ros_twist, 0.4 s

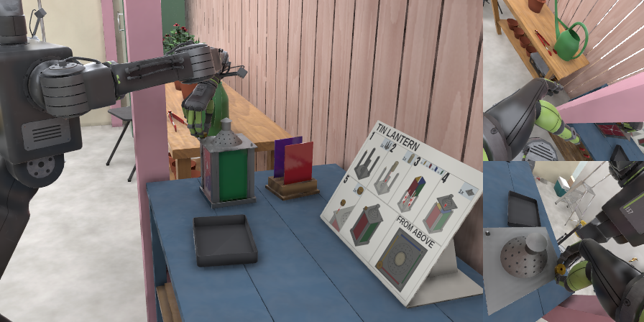R 487 -92 990, 0 0 -100, -95 -31 0, 19, tips 16 29 124, 24 63 125, 6 62 125, -11 43 56, -22 41 51. L 328 325 1132, 31 -83 -46, -79 -49 37, 96, tips 15 12 123, 21 -106 124, 4 -106 125, -13 -107 122, -28 -104 102. Base. Camera -404 -1237 1427, 63 69 -34, 74 -67 0

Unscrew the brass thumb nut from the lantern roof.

right_twist: {linear: {x: 0.000, y: 0.001, z: -0.002}, angular: {x: 0.03, y: -0.01, z: -1.64}}
right_gripper: {position: 0.029}
right_thumb: {thumb_x: 0.001, thumb_y: -0.017, thumb_z: 0.001}
right_index: {index_x: 0.001, index_y: 0.016, index_z: 0.000}
right_middle: {middle_x: 0.000, middle_y: 0.017, middle_z: 0.001}
right_ring: {ring_x: 0.000, ring_y: 0.000, ring_z: 0.000}
right_little: {little_x: 0.000, little_y: 0.000, little_z: 0.000}
left_twist: {linear: {x: -0.001, y: 0.001, z: 0.000}, angular: {x: 0.00, y: 0.00, z: 0.00}}
left_gripper: {position: 0.096}
left_thumb: {thumb_x: 0.000, thumb_y: 0.000, thumb_z: 0.000}
left_index: {index_x: 0.000, index_y: 0.000, index_z: 0.000}
left_middle: {middle_x: 0.000, middle_y: 0.000, middle_z: 0.000}
left_ring: {ring_x: 0.000, ring_y: 0.000, ring_z: 0.000}
left_little: {little_x: 0.000, little_y: 0.000, little_z: 0.000}
cmd_vel: {linear: {x: 0.000, y: 0.000}, angular: {z: 0.000}}
